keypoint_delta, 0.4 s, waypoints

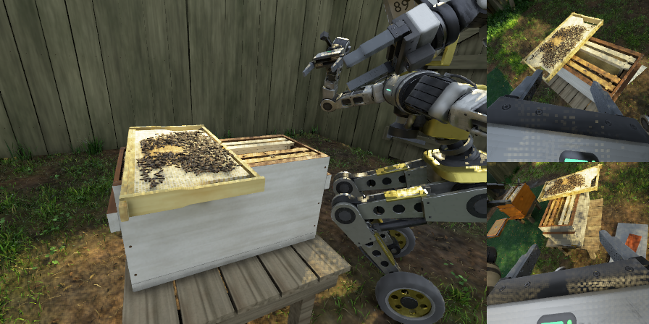R 295 -14 963, -57 49 -65, -68 16 72, 110. L 209 -4 467, -82 54 19, 47 44 76, 90. Camera 466, 1 37 93, 100 -4 0

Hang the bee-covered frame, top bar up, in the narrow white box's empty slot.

R500500500 L456511478532531474507513545
